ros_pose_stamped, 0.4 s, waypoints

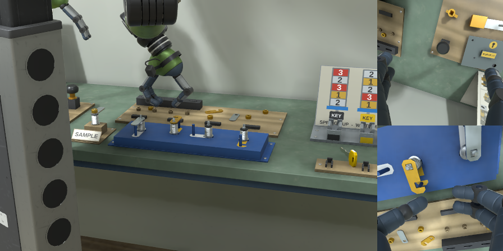R 284 -70 74, -1 1 -100, -31 95 1, 31, tips 0 -25 130, 12 23 131, -12 24 131. L 243 297 216, 8 -12 -99, -57 81 -15, 126, tips 0 75 145, 12 -74 147, -12 -74 147. Base. Camera -737 -1037 552, 70 62 -35, 65 -76 -1
right_pose: {position: {x: 0.2836, y: -0.0695, z: 0.0744}, orientation: {x: 0.155, y: -0.988, z: -0.004, w: 0.003}}
right_gripper: {position: 0.0312}
right_thumb: {thumb_x: 0.0000, thumb_y: -0.0248, thumb_z: 0.1296}
right_index: {index_x: 0.0115, index_y: 0.0234, index_z: 0.1307}
right_middle: {middle_x: -0.0115, middle_y: 0.0235, middle_z: 0.1310}
left_pose: {position: {x: 0.2430, y: 0.2966, z: 0.2156}, orientation: {x: -0.299, y: 0.952, z: -0.070, w: 0.022}}
left_gripper: {position: 0.1261}
left_thumb: {thumb_x: 0.0000, thumb_y: 0.0752, thumb_z: 0.1454}
left_index: {index_x: 0.0115, index_y: -0.0741, index_z: 0.1465}
left_middle: {middle_x: -0.0115, middle_y: -0.0741, middle_z: 0.1465}
base: {forward: 0.0000, left: 0.0000, turn_left: 0.000}

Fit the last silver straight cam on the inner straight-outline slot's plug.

right_pose: {position: {x: 0.4500, y: -0.1247, z: 0.0548}, orientation: {x: 0.054, y: -0.999, z: 0.000, w: 0.000}}
right_thumb: {thumb_x: 0.0000, thumb_y: -0.0248, thumb_z: 0.1295}
right_index: {index_x: 0.0115, index_y: 0.0236, index_z: 0.1306}
right_middle: {middle_x: -0.0115, middle_y: 0.0236, middle_z: 0.1309}
left_pose: {position: {x: 0.2437, y: 0.2969, z: 0.2154}, orientation: {x: -0.299, y: 0.952, z: -0.070, w: 0.021}}
base: {forward: 0.0002, left: 0.0000, turn_left: 0.000}
